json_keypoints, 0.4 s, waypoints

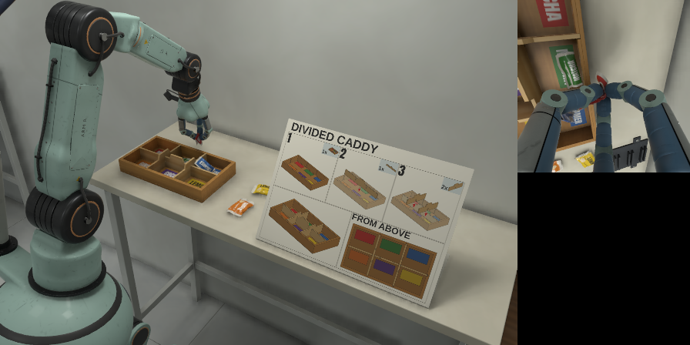R 456 70 938, 26 8 -96, 86 -47 19, 4, tips 0 -10 146, 10 5 145, -8 5 146. Base. Camera -459 -827 1647, 67 50 -55, 60 -80 1
{"arm": {"points": [425.0, 60.2, 1053.5, 445.6, 75.8, 935.7, 466.5, 64.5, 940.4], "thumb": [0.0, -9.9, 145.6], "index": [9.6, 5.0, 145.4], "middle": [-8.4, 4.9, 145.6]}, "base": [0.0, 0.0, 0.000]}

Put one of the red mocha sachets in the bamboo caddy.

{"arm": {"points": [396.2, 136.9, 1049.5, 402.8, 151.9, 930.2, 422.9, 149.2, 932.8], "thumb": [0.0, -8.0, 144.7], "index": [8.4, 4.3, 145.1], "middle": [-6.3, 3.4, 144.4]}, "base": [-0.2, 0.1, 0.000]}
